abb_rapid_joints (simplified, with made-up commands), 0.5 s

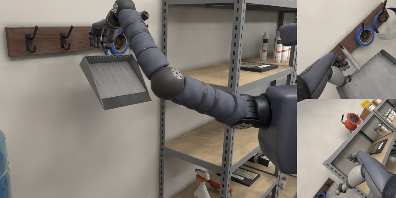R joints 103 49 -25 134 -112 77 -40, 336 -97 742, 30 95 9, 93 -31 18, 96, tips 15 -12 123, 21 106 124, 4 106 125, -13 107 122, -28 104 102. L joints 52 125 -18 78 102 -70 3, 287 702 626, 32 23 -92, -79 -47 -40, 21, tips 15 -28 124, 21 -64 125, 4 -64 125, -13 -65 122, -28 -67 109. Torso joints 875. Camera -882 602 730, 96 -6 -26, -6 -100 1
T_ROB_R: MoveAbsJ [102.9,48.6,-25.3,133.7,-112.4,77.2,-39.8], v10, fine, tool0;
T_ROB_R: g_MoveTo 96.0;
T_ROB_R: Set_thumb [14.9,-12.0,123.1];
T_ROB_R: Set_index [21.1,105.6,124.2];
T_ROB_R: Set_middle [3.9,106.3,125.3];
T_ROB_R: Set_ring [-12.6,106.7,121.6];
T_ROB_R: Set_little [-28.2,104.3,102.2];
T_ROB_L: MoveAbsJ [51.7,125.3,-17.9,78.0,102.2,-70.4,2.5], v10, fine, tool0;
T_ROB_L: g_MoveTo 20.9;
T_ROB_L: Set_thumb [14.8,-28.5,124.3];
T_ROB_L: Set_index [21.2,-64.2,125.4];
T_ROB_L: Set_middle [4.2,-64.5,125.5];
T_ROB_L: Set_ring [-12.8,-65.0,121.5];
T_ROB_L: Set_little [-27.6,-67.1,109.2];
Set_torso [874.6];

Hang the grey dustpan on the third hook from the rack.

T_ROB_R: MoveAbsJ [103.0,48.4,-25.5,133.6,-112.5,77.2,-39.8], v10, fine, tool0;
T_ROB_L: MoveAbsJ [44.5,129.6,-7.9,71.0,106.8,-76.7,0.2], v150, fine, tool0;
T_ROB_L: Set_thumb [14.9,-29.2,123.5];
T_ROB_L: Set_index [21.2,-64.4,125.5];
T_ROB_L: Set_middle [4.2,-64.6,125.4];
T_ROB_L: Set_ring [-12.8,-64.8,121.3];
T_ROB_L: Set_little [-27.1,-67.0,109.2];
